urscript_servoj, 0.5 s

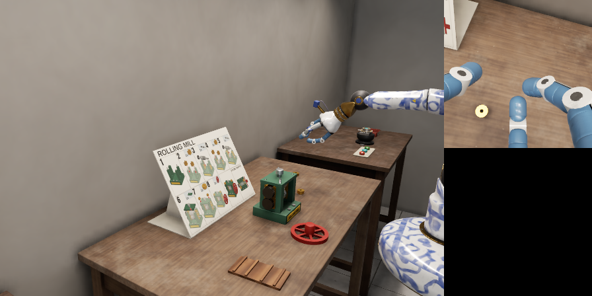R joints 91 66 86 94 119 -36 -78, 600 -325 1029, 74 6 -67, -14 -96 -25, 33, tips 0 -47 146, 12 7 146, -11 7 147. Torso joints 521. Base. Camera 100 1064 1402, 53 -80 -28, -83 -56 1
servoj([1.5909, 1.1592, 1.4941, 1.6361, 2.0751, -0.6368, -1.3579])
rq_move(195)
set_thumb([0.000, -0.047, 0.146])
set_index([0.012, 0.007, 0.146])
set_middle([-0.011, 0.007, 0.147])
set_torso([0.521])
set_base([0.000, 0.000, 0.0000])

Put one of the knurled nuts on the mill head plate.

servoj([1.2748, 1.2403, 1.2948, 1.1360, 2.0461, -0.8621, -1.3724])
set_thumb([0.000, -0.048, 0.147])
set_index([0.012, 0.006, 0.146])
set_base([0.000, 0.000, -0.0001])
